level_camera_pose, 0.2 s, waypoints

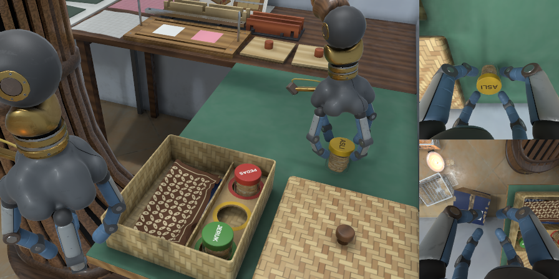R -200 480 392, 0 100 0, 92 0 39, 50, tips 0 -35 179, 35 0 179, 0 35 179, -35 0 179. L 311 577 754, 16 98 -6, -39 12 91, 71, tips 0 46 179, 46 0 179, 0 -45 179, -46 0 179. Base. Camera 648, 0 60 80, 100 0 0
R450620348500600500592500539050t500500500i500500500m500500500r500500500 L578644439516598494461512591071t500500500i500500500m500500500r500500500 B500500500

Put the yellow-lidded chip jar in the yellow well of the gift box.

R450620348500600500592499539050 L578644439516598494461512591058t500491500i492500500m500508500r508500500
